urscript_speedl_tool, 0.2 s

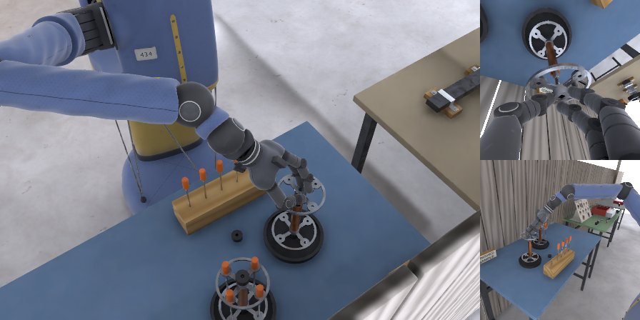R 132 974 636, 65 76 0, 27 -23 94, 11, tips 0 -20 176, 15 23 178, -15 4 176. Base. Camera 1214, -1 80 60, 100 1 0

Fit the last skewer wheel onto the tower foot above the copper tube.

speedl(in_tool([0.007, -0.010, 0.008, -0.05, 0.02, -0.01]), a=5)
rq_move(255)
set_thumb([0.000, 0.000, 0.000])
set_index([0.000, 0.000, 0.000])
set_middle([0.000, 0.000, 0.000])
set_base([0.000, 0.000, 0.00])
